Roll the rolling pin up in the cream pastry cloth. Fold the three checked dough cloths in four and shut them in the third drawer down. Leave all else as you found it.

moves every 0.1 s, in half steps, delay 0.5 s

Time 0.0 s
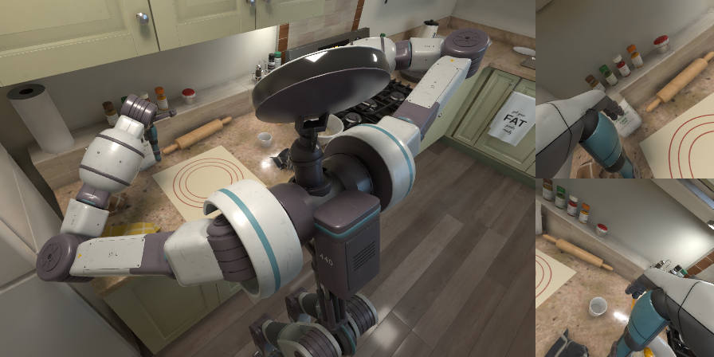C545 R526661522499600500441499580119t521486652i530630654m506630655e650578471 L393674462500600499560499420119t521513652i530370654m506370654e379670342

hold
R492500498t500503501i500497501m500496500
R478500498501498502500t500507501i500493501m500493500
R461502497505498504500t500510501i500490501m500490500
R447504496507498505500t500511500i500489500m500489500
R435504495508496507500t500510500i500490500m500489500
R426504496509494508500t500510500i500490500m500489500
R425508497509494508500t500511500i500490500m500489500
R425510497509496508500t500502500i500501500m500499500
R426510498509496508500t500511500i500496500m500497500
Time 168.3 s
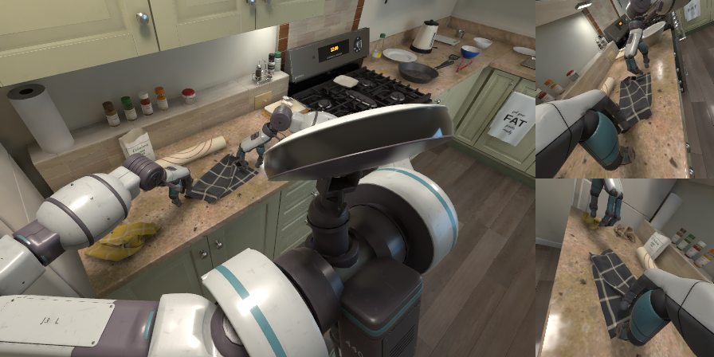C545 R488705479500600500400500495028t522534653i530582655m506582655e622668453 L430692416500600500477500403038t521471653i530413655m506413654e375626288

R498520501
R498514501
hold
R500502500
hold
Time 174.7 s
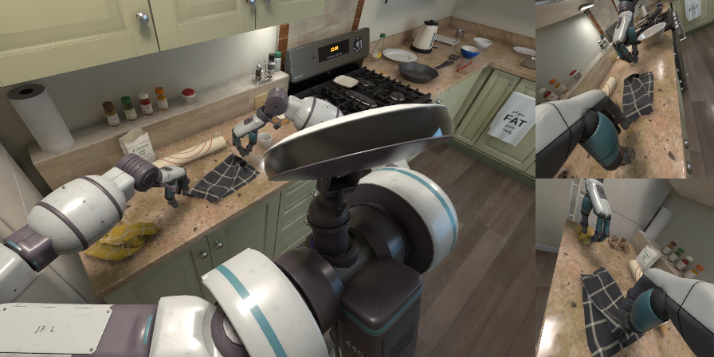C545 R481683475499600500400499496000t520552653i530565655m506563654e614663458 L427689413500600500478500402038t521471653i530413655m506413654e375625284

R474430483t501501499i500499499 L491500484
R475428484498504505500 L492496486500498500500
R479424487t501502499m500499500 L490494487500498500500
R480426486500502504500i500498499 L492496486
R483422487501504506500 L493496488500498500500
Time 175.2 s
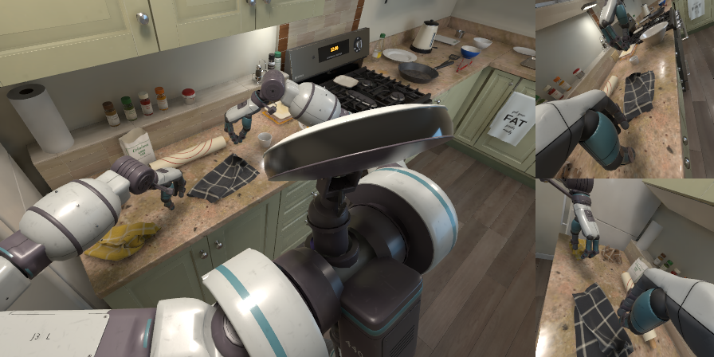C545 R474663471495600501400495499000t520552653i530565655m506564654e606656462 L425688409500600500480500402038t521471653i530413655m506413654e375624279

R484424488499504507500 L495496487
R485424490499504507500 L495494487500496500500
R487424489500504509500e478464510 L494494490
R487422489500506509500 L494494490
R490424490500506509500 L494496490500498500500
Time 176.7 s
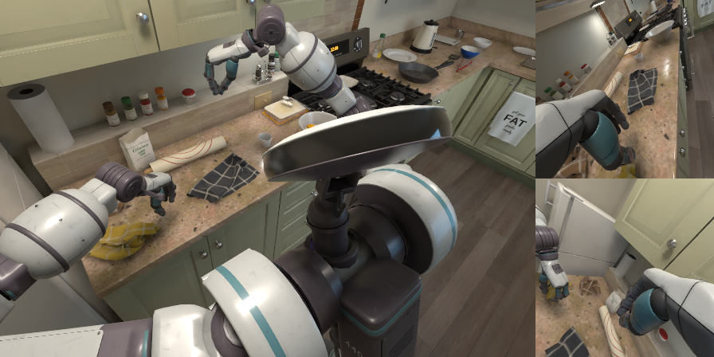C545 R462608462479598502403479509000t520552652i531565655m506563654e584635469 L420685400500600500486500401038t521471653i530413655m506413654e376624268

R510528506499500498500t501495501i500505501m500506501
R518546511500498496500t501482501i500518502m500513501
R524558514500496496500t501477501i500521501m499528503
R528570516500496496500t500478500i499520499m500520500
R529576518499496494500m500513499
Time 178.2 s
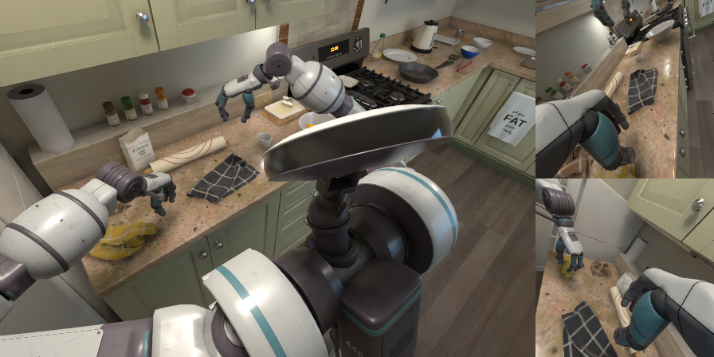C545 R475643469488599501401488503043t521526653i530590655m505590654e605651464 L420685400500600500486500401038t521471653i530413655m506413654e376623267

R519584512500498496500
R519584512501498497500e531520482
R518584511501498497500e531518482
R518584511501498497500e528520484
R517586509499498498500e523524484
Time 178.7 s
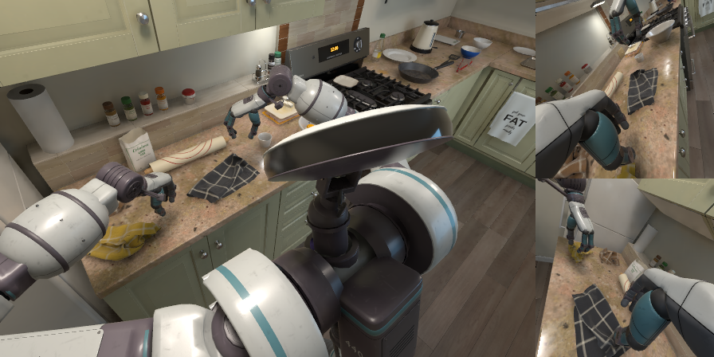C545 R480662473493600501400493500043t521526653i530590655m505590654e612657461 L420685400500600500486500401038t521471653i530413655m506413654e376623268

R514584508499498498500
R512576509501498497500
R511570507
R510554506
R506538503500498500500
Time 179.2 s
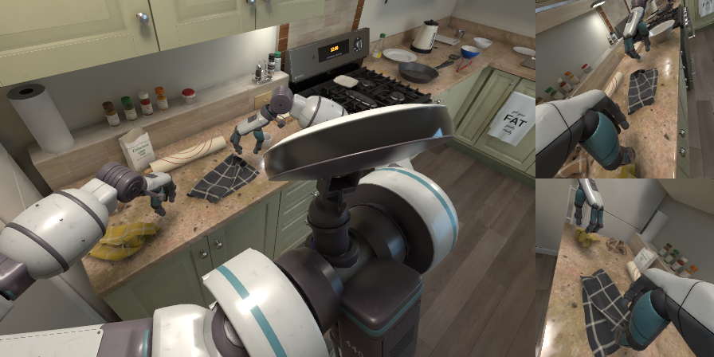C545 R485687476496600500400496497043t521526653i530590655m505590654e620664456 L421685400500600500486500401038t521471653i530413655m506413654e376623268

R503520501
hold
hold
hold
R500502500500496500500
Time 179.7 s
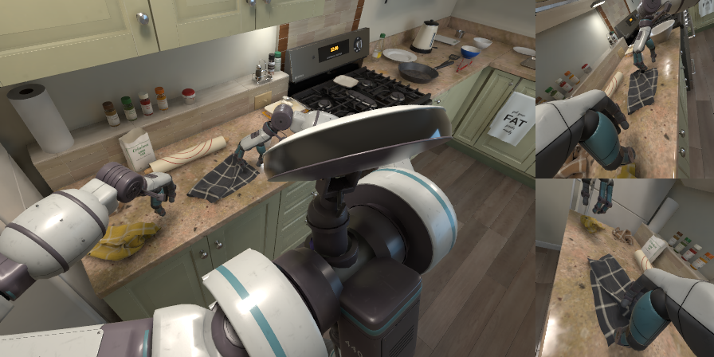C545 R488704478498600500400498496043t521526653i530590655m505590654e623669453 L420685400500600500486500401038t521471653i530413655m506413654e376623268

R500504500500492500500
R499508498500488500500
R499510498500484500500
R498512497500480500500
R498512497500478500500
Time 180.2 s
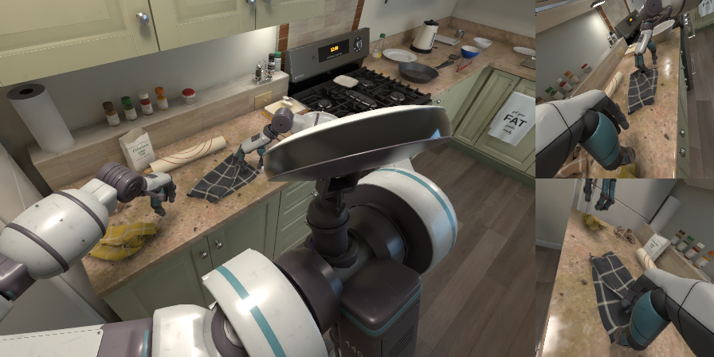C545 R488706478498600500400498494043t521526653i530590655m505590654e623669452 L420685400500600500486500401038t521471653i530413655m506413654e376623268

R498512497500476500500
R498514497500476500500
R498514497499478498500
R500514496499478498500
R498512497500478500500
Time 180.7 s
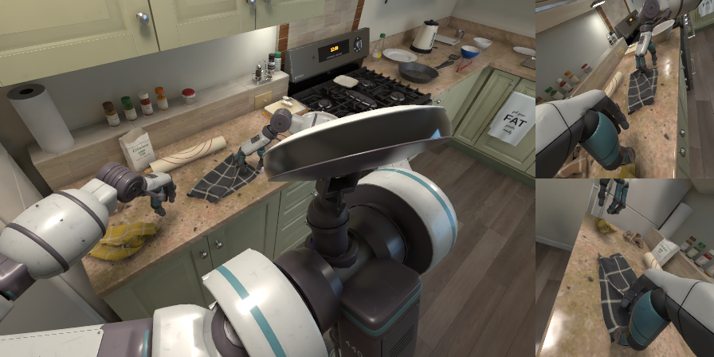C545 R488708477498600500402498481043t521526653i530590655m505590654e621670453 L420685400500600500486500401038t521471653i530413655m506413654e376623268

R499510498500482500500
R499508498500486500500
R499506498500490500500e490496503
R499504498500494500500
hold
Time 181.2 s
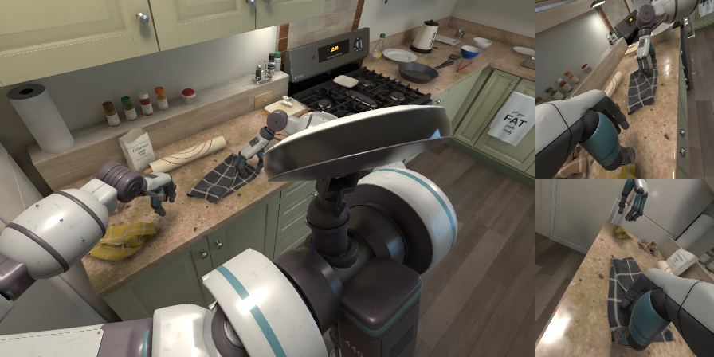C545 R488712476498600500409498459043t521526653i530590655m505590654e616673453 L420685400500600500486500401038t521471653i530413655m506413654e376623268

hold
hold
hold
R500502500
R500506500
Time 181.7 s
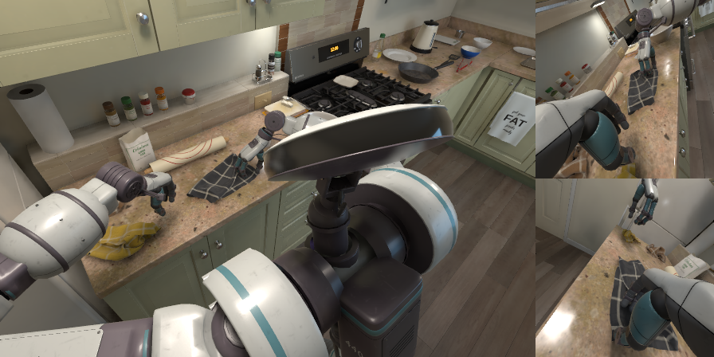C545 R488714476498600499412498452043t521526653i530590655m505590654e614673454 L420685400500600500486500401038t521471653i530413655m506413654e376623268

R500508500
R500508500
R500510500
hold
R500508500
hold
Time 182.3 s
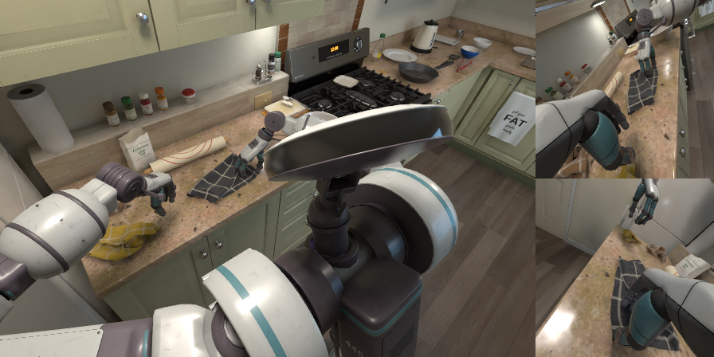C545 R488714476498600500412498452043t521526653i530590655m505590654e614673454 L421685400500600500486500401038t521471653i530413655m506413654e376623268

hold
Rt500501500i500498500m501498500
R500508500498500501500t500504500i500495500m501495500
Ri500495500
Ri500494500m500495500
Rt500505500i500494500m500495500
Ri500494500m500495500
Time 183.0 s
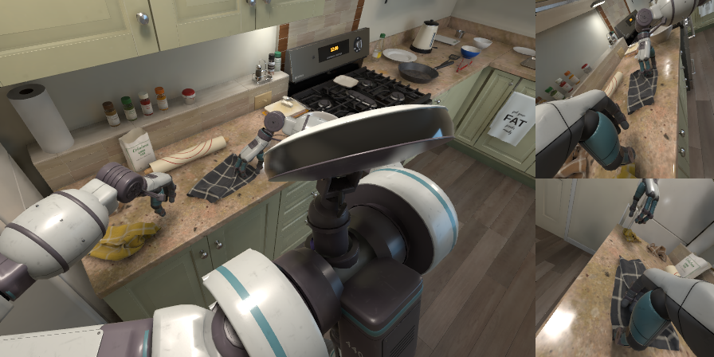C545 R488714476498600500412499452043t521526653i530589655m505589654e614673454 L421685400500600500486500401038t521471653i530413655m506413654e376623268

Rt500505500i500494500m500495500
Rt500506500i500494500m500495500
Rt500506500i500494500m500495500
Rt500507500i500494500m500495500
R499508498t500508499i500493499m500495500
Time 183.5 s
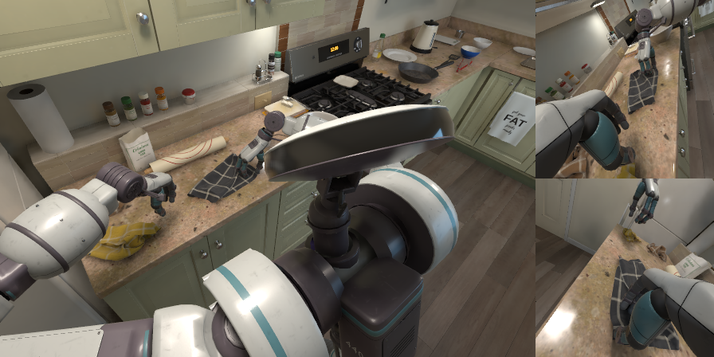C545 R488714476499600500412499452033t521527653i530581655m506581654e614673454 L421685400500600500486500401038t521471653i530413655m506413654e376623268

Rt500509499i500493499m500495500
Rt500508499i500494500m500495500
Rt501507500i500496500m500495500
Rt501507500i500495500m500495500
Rt501507500i500494500m500495500
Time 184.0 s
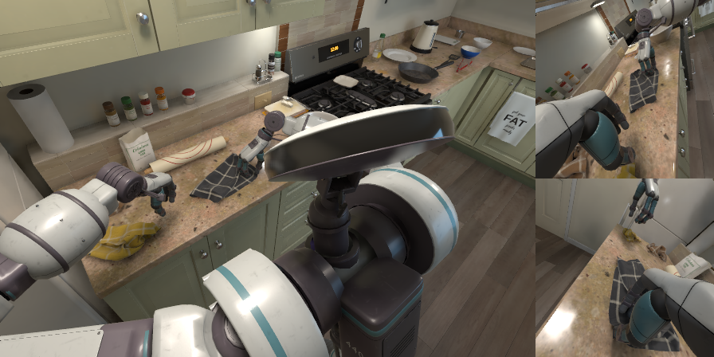C545 R488714476499600500412499452024t521530654i530573655m506575654e614673454 L421685400500600500486500401038t521471653i530413655m506413654e376623268

Rt500509499m500495500
Rt500509499i500496499m500495500
R497508499t500509499m500496500
hold
Rt500509499
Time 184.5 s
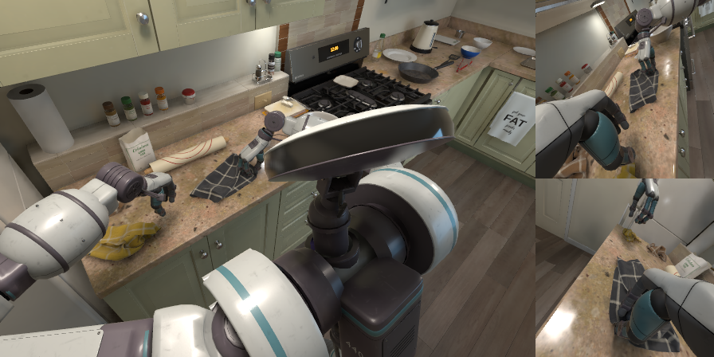C545 R488714476499600500412499452007t521537654i530564655m506566655e614673454 L421685400500600500486500401038t521471653i530413655m506413654e376623268

Rt500510499
hold
Rt501512497i500496499m500497499
Rt503525491i499487495m500493496
Rt505537484i498479490m501489494
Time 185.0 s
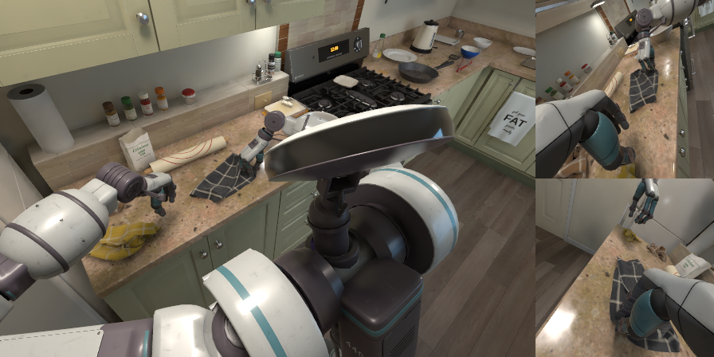C545 R488714476499600500412499452000t521542654i530560654m506561655e614673454 L421685400500600500486500401038t521471653i530413655m506413654e376623268

Rt505540482i498477488m501489493
hold
Rt505538483i498478489
hold
hold
hold
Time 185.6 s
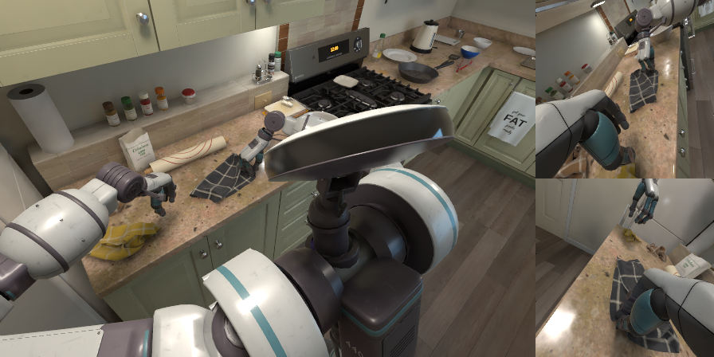C545 R488714476498600500412499452000t521546654i531560654m506560654e614673454 L421685400500600500486500401038t521471653i530413655m506413654e376623268

hold
hold
hold
hold
hold
R500510500
hold
R500508500
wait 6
R497498499
R496494498
R495484498
R495474498
R494462497
R493462495
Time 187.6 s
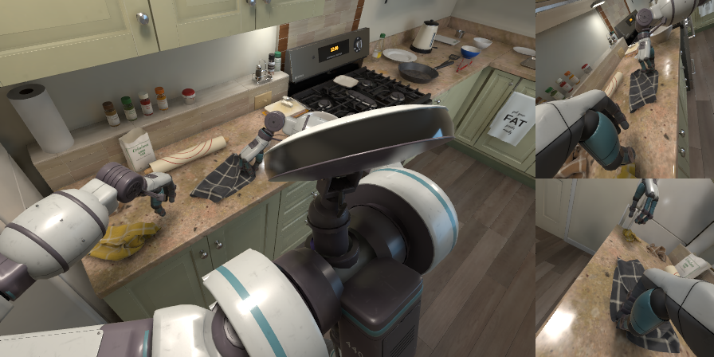C545 R488714476498600500412498452000t520548654i530558653m505560654e614673454 L421685400500600500486500401038t521471653i530413655m506413654e376623268

R491464496
R492468498
R495474498499498498500
R497482499
hold
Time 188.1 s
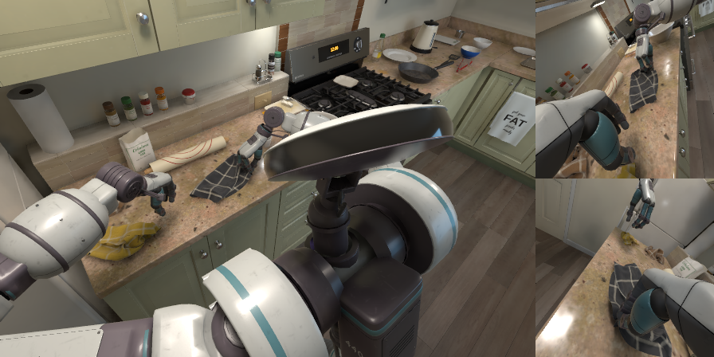C545 R486708475498600499412498452000t520549653i530558654m505560654e613672455 L420684400500600500486500401038t521471653i530413655m506413654e376623268

hold
R500500500
hold
hold
hold
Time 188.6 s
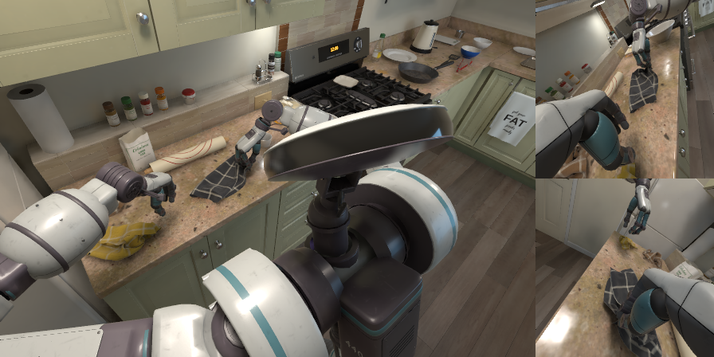C545 R485701475499600499413498452000t520549653i530559654m505560654e610669457 L420685400500600500486500401038t521471653i530413655m506413654e376623268

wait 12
Rm501492496
hold
hold
Rt502499500i500504501m501508502
Ri500505501
Rt502501500i500503500m501507502
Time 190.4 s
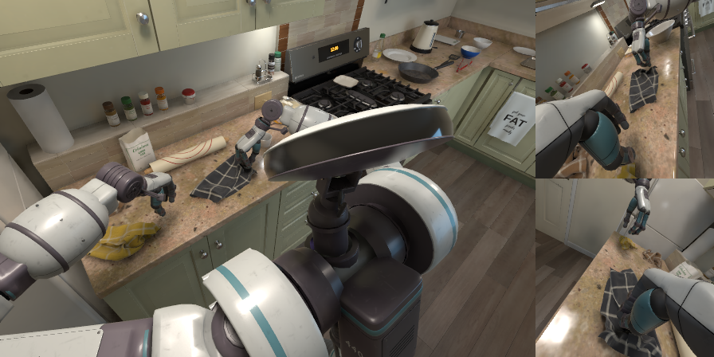C545 R485701475499600499413498452000t519550653i530559654m506557652e610670457 L420685400500600500486500401038t521471653i530413655m506413654e376623268

Rt505526490i499485493m501495497
R499492498t505527489
R495480496500502500500t504518493i499489495m501495497
R489462493t503508497i500495498m500499500
R483450491500502500500t502501499i501499499m500501500
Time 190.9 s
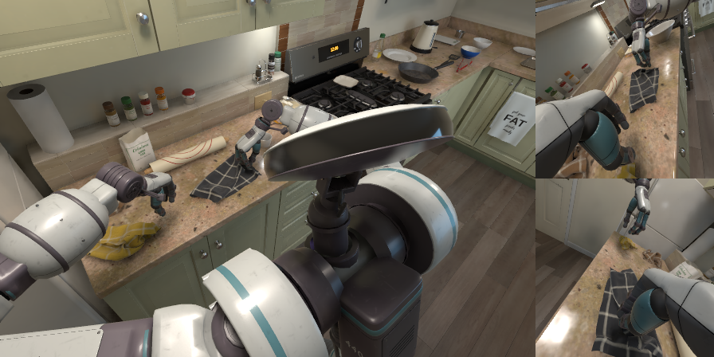C545 R485701475499600499413498452000t519549653i530563655m505563654e610670457 L420685400500600500486500401038t521471653i530413655m506413654e376623268

R481440490500504500500t502499500i501500500m500501501
R478434489i501500500e479474516
R477430488500504500500
R476430486t501501499
R476432486499504503500
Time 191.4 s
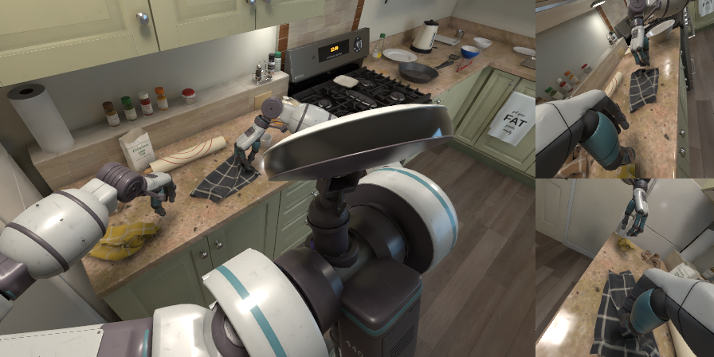C545 R483695474499600499412498452000t519552652i529563654m506562654e608668458 L421685400500600500486500401038t521471653i530413655m506413654e376623268

R474432487498504504500
R473432488498504504500
R473430488499506503500
R472432486499506503500t501502500
R472432486498504504500e469472511
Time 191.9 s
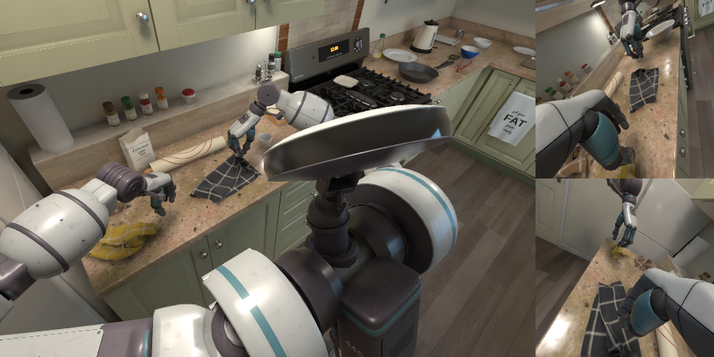C545 R478678470498600499411498455000t520550652i531564654m506563654e602662462 L420685400500600500486500401038t521471653i530413655m506413654e376623268

R472434486498504504500e469472511
R473432488498506505500e471470510
R476434486i499499500
R480428489498506505500
R481432488498506504500
